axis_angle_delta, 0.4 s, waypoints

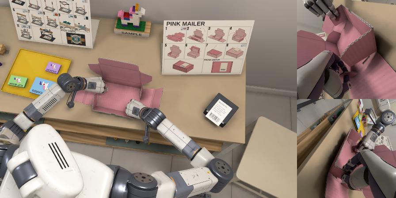R 449 -102 63, 47 1 -88, 2 100 2, 0, tips 15 37 123, 23 49 125, 6 49 124, -10 40 58, -21 40 53. L 537 107 24, 46 0 -89, -4 100 -2, 0, tips 16 -36 106, 20 -50 107, 6 -46 62, -10 -43 56, -22 -42 51. Base. Camera 48 -254 1330, 34 8 -94, 23 -97 0

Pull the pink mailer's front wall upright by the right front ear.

right position: 1.0 0.0 -0.4; rotation: -0.02 1.00 0.00 3.7; gripper: 0.0; thumb: 0.5 3.4 -1.8; index: -0.5 -1.8 -0.9; middle: -0.1 -1.6 -1.0; ring: 0.0 0.0 -0.1; little: 0.0 0.0 0.0
left position: 0.0 0.2 -0.9; rotation: 0.18 0.98 0.10 0.8; thumb: 0.6 -2.2 -1.3; index: 0.4 1.6 -1.2; middle: 0.0 0.1 0.1; ring: 0.0 0.1 0.0; little: 0.1 0.0 0.0
base: 0.0 0.0 0.0
